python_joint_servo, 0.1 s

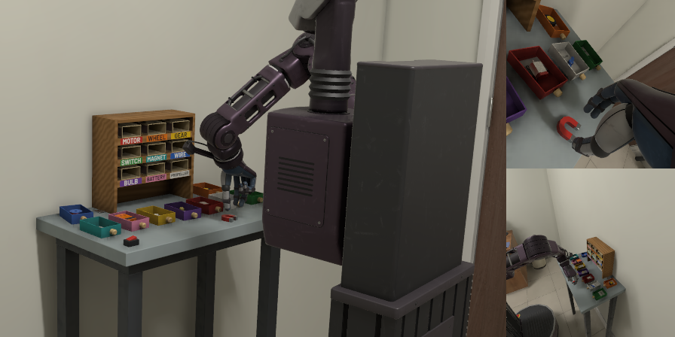R joints 128 34 -147 119 85 -80 151, 443 -249 891, 0 0 -100, 19 -98 0, 36, tips 13 15 105, 20 63 105, 5 64 106, -9 34 56, -19 34 49. Torso joints 578. Base. Camera -572 975 1297, 61 -77 -20, -78 -63 5
arm.servo_j([2.234, 0.595, -2.558, 2.070, 1.480, -1.404, 2.640])
arm.gripper.move(0.036)
arm.move_thumb(0.013, 0.015, 0.105)
arm.move_index(0.020, 0.063, 0.105)
arm.move_middle(0.005, 0.064, 0.106)
arm.move_ring(-0.009, 0.034, 0.056)
arm.move_little(-0.019, 0.034, 0.049)
torso.move(0.578)
base.move(0.000, 0.000, 0.000)

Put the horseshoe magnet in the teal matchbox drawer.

arm.servo_j([2.208, 0.586, -2.558, 2.056, 1.469, -1.395, 2.649])
arm.move_ring(-0.009, 0.034, 0.055)
arm.move_little(-0.018, 0.034, 0.049)
